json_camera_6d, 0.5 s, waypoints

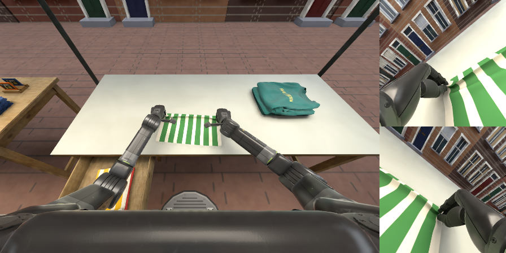R 178 -49 803, 2 23 97, 4 -97 23, 0, tips 15 38 125, 20 52 126, 3 50 126, -13 47 121, -28 49 109. L -168 -71 817, 0 23 97, 0 97 -23, 0, tips 14 -45 124, 22 -54 127, 4 -45 123, -12 -47 122, -28 -49 109. Base. Head 0 54. Camera 1446, 0 -58 -81
{"right": {"position": [0.178, -0.049, 0.803], "rotation": [-0.999, -0.040, 0.025, 0.045, -0.972, 0.231], "gripper": 0.000, "thumb": [0.015, 0.038, 0.125], "index": [0.020, 0.052, 0.126], "middle": [0.003, 0.050, 0.126], "ring": [-0.013, 0.047, 0.121], "little": [-0.028, 0.049, 0.109]}, "left": {"position": [-0.168, -0.071, 0.817], "rotation": [1.000, 0.000, 0.001, 0.000, 0.973, -0.231], "gripper": 0.000, "thumb": [0.014, -0.045, 0.124], "index": [0.022, -0.054, 0.127], "middle": [0.004, -0.045, 0.123], "ring": [-0.012, -0.047, 0.122], "little": [-0.028, -0.049, 0.109]}, "base": [0.000, 0.000, 0.000], "head": [0.001, 0.942]}

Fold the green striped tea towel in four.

{"right": {"position": [0.178, -0.047, 0.804], "rotation": [-0.999, -0.039, 0.026, 0.044, -0.970, 0.237], "gripper": 0.000, "thumb": [0.018, 0.062, 0.114], "index": [0.020, 0.040, 0.120], "middle": [0.004, 0.046, 0.122], "ring": [-0.013, 0.052, 0.122], "little": [-0.029, 0.052, 0.110]}, "left": {"position": [-0.169, -0.067, 0.818], "rotation": [1.000, 0.000, 0.002, 0.001, 0.971, -0.241], "gripper": 0.000, "thumb": [0.018, -0.065, 0.114], "index": [0.020, -0.040, 0.120], "middle": [0.004, -0.048, 0.123], "ring": [-0.013, -0.052, 0.122], "little": [-0.028, -0.052, 0.109]}, "base": [0.000, 0.000, 0.000], "head": [-0.001, 0.941]}
